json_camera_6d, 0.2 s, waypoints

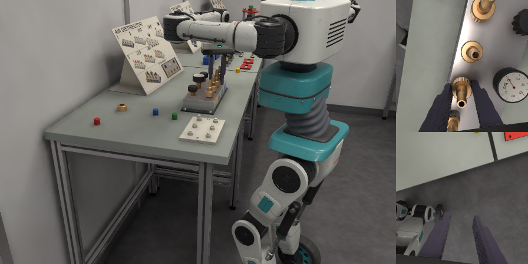R 369 -394 1683, -2 90 43, 63 -32 71, 40. L 76 -210 1510, -3 90 43, -99 4 -14, 35. Base. Camera 1390, 2 -90 -43
{"right": {"position": [0.369, -0.394, 1.683], "rotation": [-0.778, -0.288, 0.559, 0.628, -0.322, 0.708], "gripper": 0.040}, "left": {"position": [0.076, -0.210, 1.510], "rotation": [0.146, 0.432, -0.890, -0.989, 0.041, -0.142], "gripper": 0.035}, "base": [0.000, 0.000, 0.000]}

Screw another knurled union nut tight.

{"right": {"position": [0.369, -0.394, 1.683], "rotation": [-0.778, -0.288, 0.559, 0.628, -0.322, 0.708], "gripper": 0.040}, "left": {"position": [0.076, -0.210, 1.510], "rotation": [0.149, 0.432, -0.890, -0.989, 0.042, -0.145], "gripper": 0.047}, "base": [0.000, 0.000, 0.000]}
